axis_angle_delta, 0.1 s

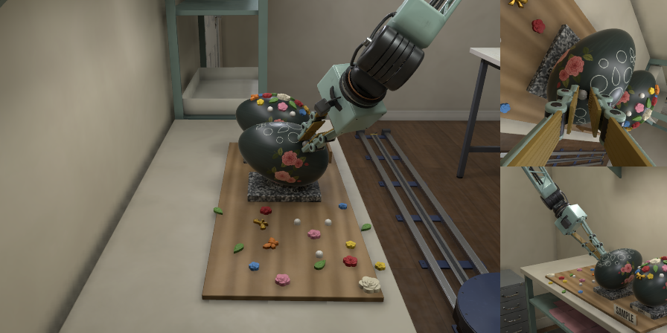R 862 259 1045, 32 -63 -71, 32 -63 71, 19. Base. Camera 965 1257 1446, 4 -90 -43, -100 -4 -1

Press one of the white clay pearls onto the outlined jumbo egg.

position: 0.0 0.0 0.0; rotation: 0.94 -0.33 -0.07 0.1; gripper: 1.9
base: 0.0 0.0 0.0
